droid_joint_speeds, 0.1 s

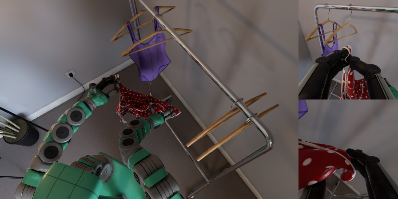R joints -58 -5 8 34 95 -27 -12, 489 -79 1166, 84 -33 -43, 0 -80 60, 0, tips 0 -12 146, 12 3 148, -12 4 148. L joints 6 -15 -4 31 56 10 42, 420 146 1424, 96 -20 -19, -19 -98 3, 0, tips 0 0 144, 12 -4 147, -12 -1 146. Camera 91 -286 2202, 35 29 -89, 46 -88 -11

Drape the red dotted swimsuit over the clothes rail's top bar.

[-0.01, -0.02, 0.01, 0.00, 0.01, -0.01, -0.08, 1.00, 0.000, 0.000, 0.000, 0.000, 0.000, 0.000, 0.000, 0.000, 0.000, 0.03, 0.00, 0.01, 0.00, -0.01, 0.01, 0.00, 1.00, 0.000, 0.000, 0.000, 0.000, 0.000, 0.000, 0.000, 0.000, 0.000]
